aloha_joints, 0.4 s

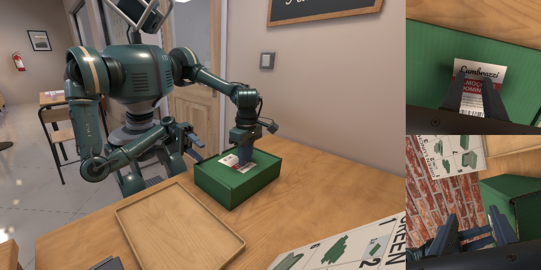R joints 21 15 -79 120 124 97 -18, 393 -26 930, 97 -13 -18, -18 2 -98, 46. L joints 65 19 -66 84 62 -100 50, 509 76 899, 4 1 -100, -12 -99 -1, 26. Torso joints 400. Base. Camera 797 -419 1235, -64 65 -40, 72 69 -2
[1.136, 0.334, -1.157, 1.463, 1.086, -1.748, 0.869, 0.24, 0.369, 0.255, -1.374, 2.093, 2.158, 1.692, -0.306, 0.42, 0.400, 0.000, 0.000, 0.000]

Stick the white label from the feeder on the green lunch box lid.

[1.120, 0.347, -1.157, 1.498, 1.081, -1.750, 0.887, 0.24, 0.353, 0.397, -1.325, 2.280, 2.186, 1.698, -0.359, 0.54, 0.400, 0.000, 0.000, 0.000]
